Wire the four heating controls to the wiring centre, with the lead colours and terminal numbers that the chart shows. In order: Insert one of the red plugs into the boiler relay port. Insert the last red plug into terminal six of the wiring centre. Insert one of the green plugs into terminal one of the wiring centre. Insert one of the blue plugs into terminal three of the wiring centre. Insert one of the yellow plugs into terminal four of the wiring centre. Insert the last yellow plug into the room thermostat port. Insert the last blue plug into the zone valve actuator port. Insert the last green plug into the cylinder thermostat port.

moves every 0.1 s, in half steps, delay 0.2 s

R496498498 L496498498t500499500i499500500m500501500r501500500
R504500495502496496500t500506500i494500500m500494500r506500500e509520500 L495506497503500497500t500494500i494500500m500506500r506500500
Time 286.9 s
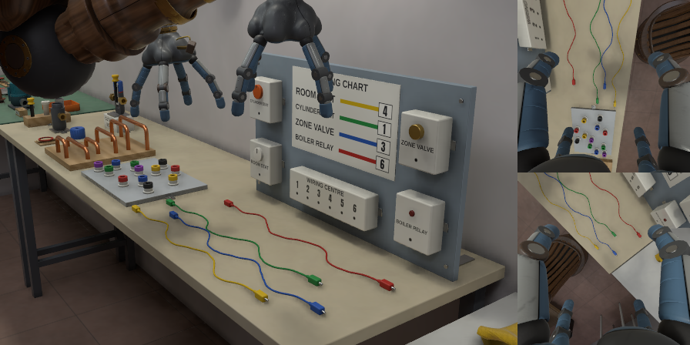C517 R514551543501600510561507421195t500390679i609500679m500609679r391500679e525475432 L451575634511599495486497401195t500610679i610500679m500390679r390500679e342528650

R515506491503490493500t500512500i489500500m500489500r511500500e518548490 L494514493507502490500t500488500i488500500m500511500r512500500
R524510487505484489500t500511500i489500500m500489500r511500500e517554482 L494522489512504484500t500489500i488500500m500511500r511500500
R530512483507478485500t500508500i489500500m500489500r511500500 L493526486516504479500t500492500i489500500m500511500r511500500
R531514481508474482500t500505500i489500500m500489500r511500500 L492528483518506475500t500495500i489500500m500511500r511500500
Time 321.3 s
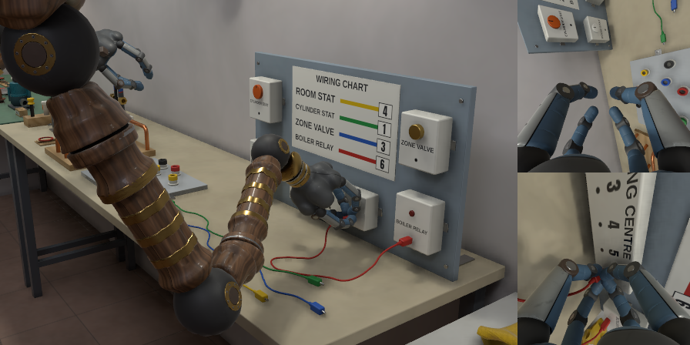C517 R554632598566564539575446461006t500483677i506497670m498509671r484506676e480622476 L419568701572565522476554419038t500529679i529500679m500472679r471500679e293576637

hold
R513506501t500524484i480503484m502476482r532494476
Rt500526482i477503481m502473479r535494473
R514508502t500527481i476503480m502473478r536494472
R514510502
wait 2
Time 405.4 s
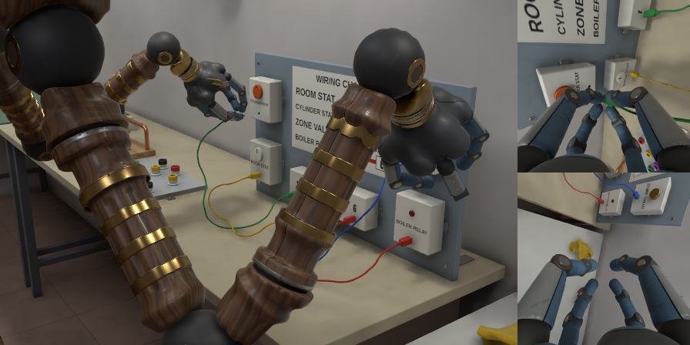C517 R571568479546566560584447493038t500471679i529500679m500528679r471500679e482608419 L488585672560565548509554416015t500519679i515500677m500485677r479497679e362598650

hold
hold
L507502503
L516504509
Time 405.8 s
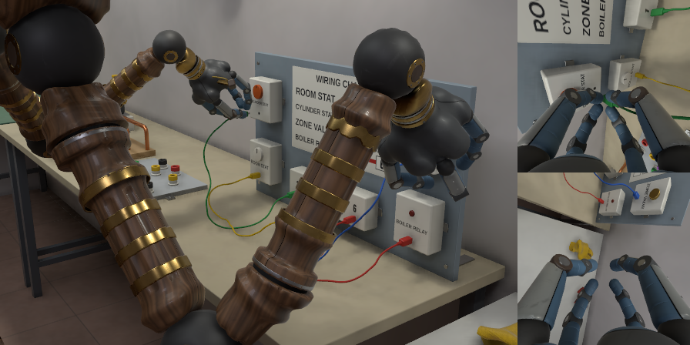C517 R571569479546566560584447493038t500471679i529500679m500528679r471500679e482608419 L490584673560564548509554417015t500519679i515500677m500485677r479497679e362598651

L519504511500498500500
L519502511
L517500510e514488509
L511498509e509490509
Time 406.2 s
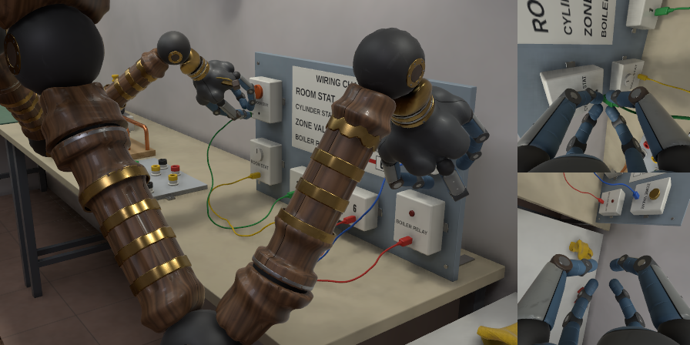C517 R571569479546566560584447493038t500471679i529500679m500528679r471500679e482608419 L494585674559564549510554417015t500519679i515500677m500485677r479497679e366597651

L507498508e508494506
L506498507e507496503
L503498503e505496503
hold
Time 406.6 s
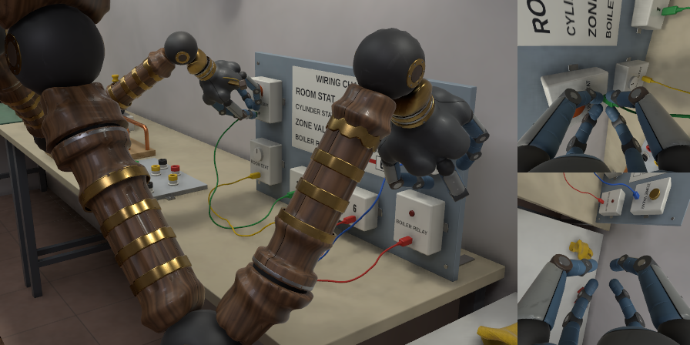C517 R571569479546566560584447493038t500471679i529500679m500528679r471500679e482608419 L497585677559564549510554417015t500519679i515500677m500485677r479497679e367595653

hold
hold
hold
L499500502t500494497i496500498m500504498r509503495
L498502504t500489495i490500494m500510494r516503491
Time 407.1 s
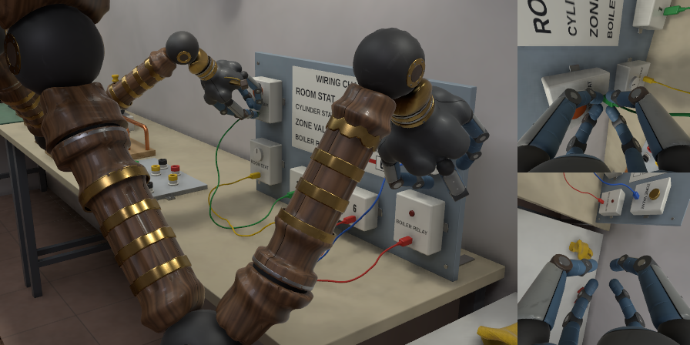C517 R571569479546566560584447493038t500471679i529500679m500528679r471500679e482608419 L497585677559564549510554417015t500519679i515500677m500485677r479498679e367595653

L498502504t500487493i486500492m500514492r519503489
L500502504
L502502505i492498495m502508495r517507491
L504502506t500488493i490498494m502510494r520508489
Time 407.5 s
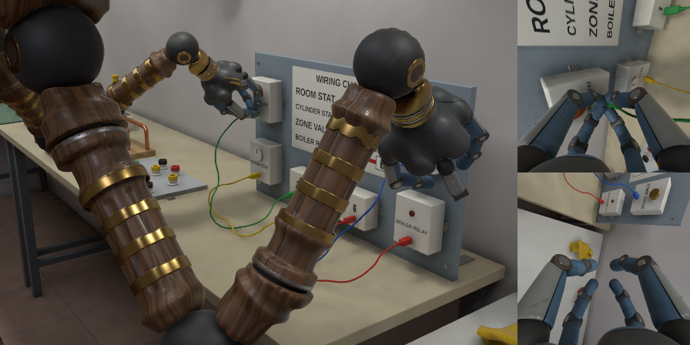C517 R571569479546566560584447493038t500471679i529500679m500528679r471500679e482608419 L497586677559564549510554417006t500517678i508502673m498491673r481495677e367595653

L506502507t500483489i484498488m502517488r526508483
L507504508t500482490i483498488m502518488r527508483
L507506510t500482489
L508506510i484497488m503519487r528508482
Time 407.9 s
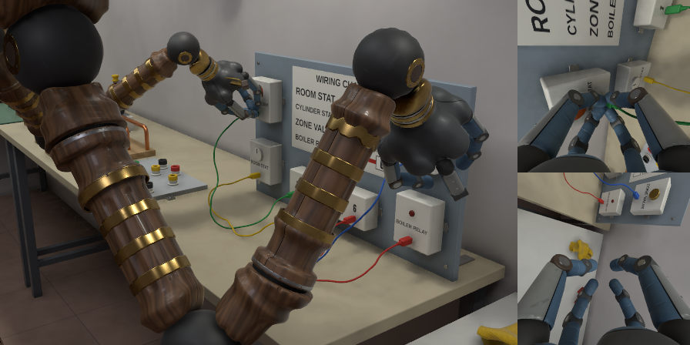C517 R571568479546566560584447493038t500471679i529500679m500528679r471500679e482608419 L498586678559564549510554417005t500516677i507503672m497491673r482495677e368595653

L509506509
L509506509r527509483
L508508510
L510508511t500481488m503518487r527505482
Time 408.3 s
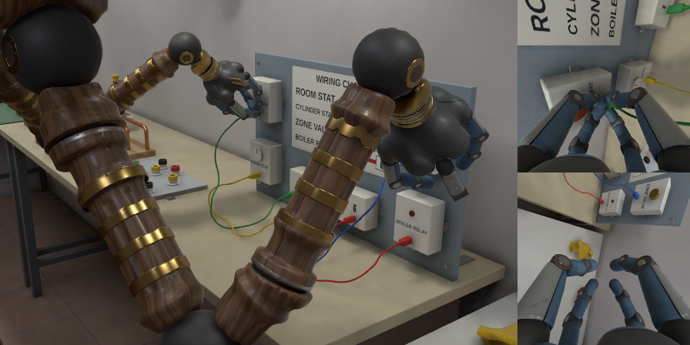C517 R570568478546566560584447493038t500471679i529500679m500528679r471500679e482608419 L498586678559564549510554417005t500516677i506503672m497491673r482495677e368595653

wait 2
Lt500480487i483497487m503519486r529505481
L510508511501502498500t500479487i482497487m503520486
Li482497486m503521485r530505480
Lt500478486i481497486
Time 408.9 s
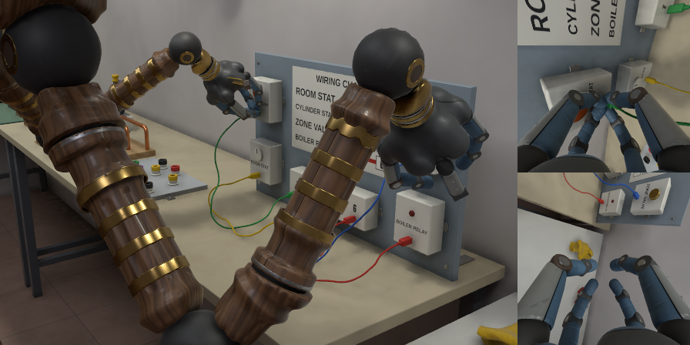C517 R571568478546566560584447493038t500471679i529500679m500528679r471500679e482608419 L499586678559564549510554417005t500516677i506503671m497491672r482495676e369595653

L509506509t500483490i486498489m503516489r524504485
L502504505t500494497i495499497m501506497r509502496
L497502501t500501500i501500500m500499500r499500500
L495500497t500501500i501500500m500499500
